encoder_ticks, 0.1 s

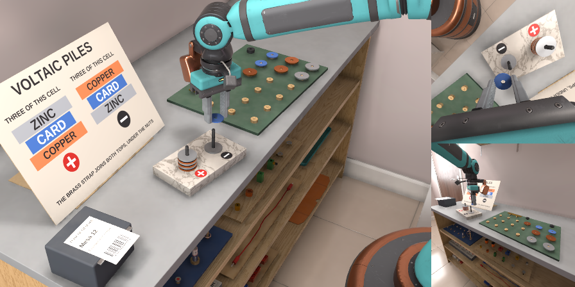R joints -34 4 103 0 73 42, 581 349 107, 0 -1 -100, 14 99 -1, 34. Camera -182 1039 775, 60 -54 -59, -67 -75 1
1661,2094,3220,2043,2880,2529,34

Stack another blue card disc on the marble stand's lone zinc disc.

1634,2093,3223,2049,2877,2555,0
